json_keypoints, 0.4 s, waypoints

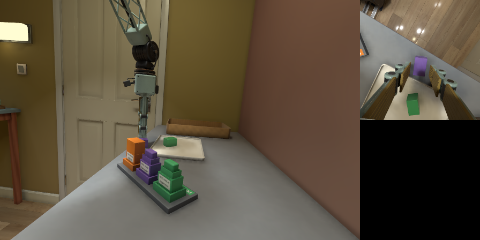R 840 264 77, -1 0 -100, 44 90 0, 51. Base. Camera 441 -385 252, 69 71 -15, 72 -69 8
{"arm": {"points": [840.7, 264.3, 196.9, 824.3, 231.9, 77.1, 855.9, 296.1, 76.7]}, "base": [0.0, 0.0, 0.000]}

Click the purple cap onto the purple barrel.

{"arm": {"points": [839.8, 264.6, 168.9, 823.6, 232.5, 49.0, 855.3, 296.5, 48.8]}}
